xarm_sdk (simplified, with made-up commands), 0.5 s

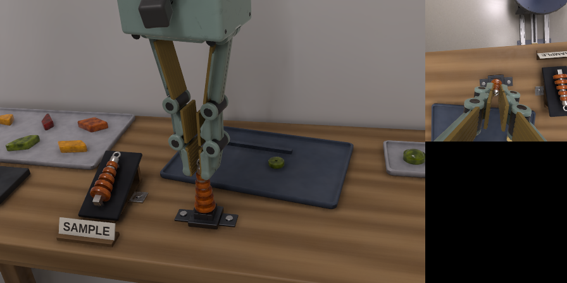R 598 -382 950, 0 0 -100, 21 98 0, 11. Camera 129 -532 1256, 83 24 -50, 23 -97 -7
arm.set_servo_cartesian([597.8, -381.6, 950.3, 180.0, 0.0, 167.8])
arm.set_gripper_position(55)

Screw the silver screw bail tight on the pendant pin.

arm.set_servo_cartesian([597.8, -381.6, 950.3, 180.0, 0.1, 158.5])
arm.set_gripper_position(127)
